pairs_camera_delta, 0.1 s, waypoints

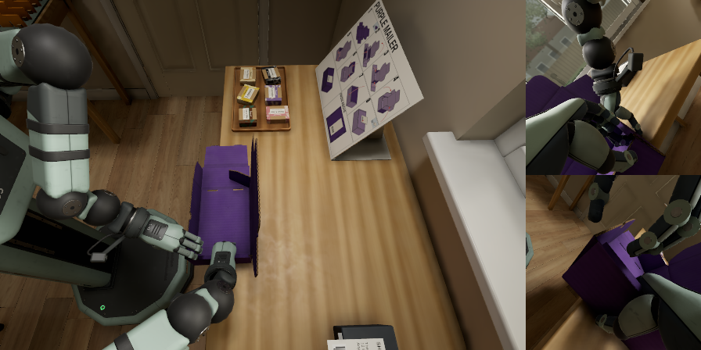R -99 218 660, 1 46 89, -2 -89 46, 7, tips 14 27 104, 18 45 103, 4 49 103, -10 52 102. L -176 177 592, 32 55 77, -90 -7 42, 40, tips 13 -13 105, 18 -66 105, 4 -65 105, -10 -66 102. Base. Camera 1476, 0 -48 -88

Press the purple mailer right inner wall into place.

R: position x=+0 y=+12 z=+13 rotation rx=-0.6 ry=-0.2 rz=+0.4 grip=-7 thumb thumb_x=-1 thumb_y=+7 thumb_z=-2 index index_x=+0 index_y=+0 index_z=+1 middle middle_x=+0 middle_y=+2 middle_z=+1 ring ring_x=+0 ring_y=+1 ring_z=+0 | L: position x=+6 y=+8 z=+8 rotation rx=+0.8 ry=+0.6 rz=-0.3 grip=+1 thumb thumb_x=+0 thumb_y=+1 thumb_z=+0 index index_x=+0 index_y=+1 index_z=+0 middle middle_x=+0 middle_y=+0 middle_z=+0 ring ring_x=+0 ring_y=+0 ring_z=+0 | base forward=+0 left=+0 turn_left=+0.0
